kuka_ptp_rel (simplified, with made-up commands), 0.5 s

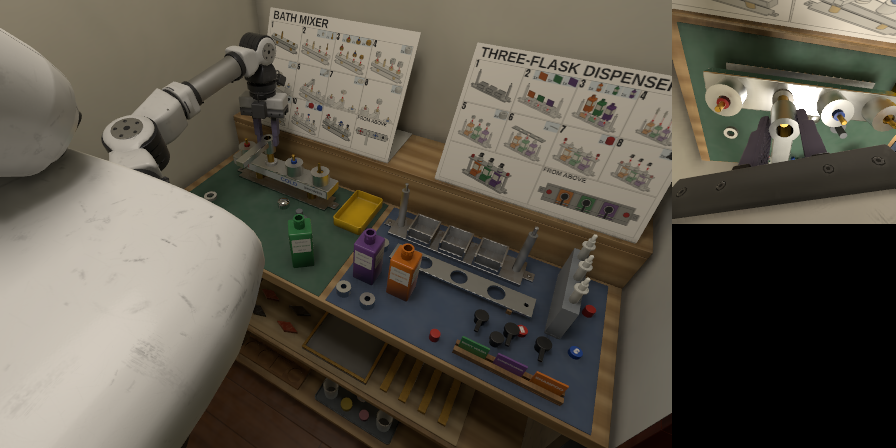R joints -51 102 87 62 78 104 154, 821 207 142, -9 -3 -100, 24 -97 0, 32. Torso joints 602. Camera 97 -315 676, 66 30 -69, 40 -91 -1

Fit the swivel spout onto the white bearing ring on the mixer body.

PTP_REL {A1 -0.75, A2 -2.02, A3 1.09, A4 1.80, A5 1.10, A6 -2.16, A7 -0.58}
GRIP(22.8)
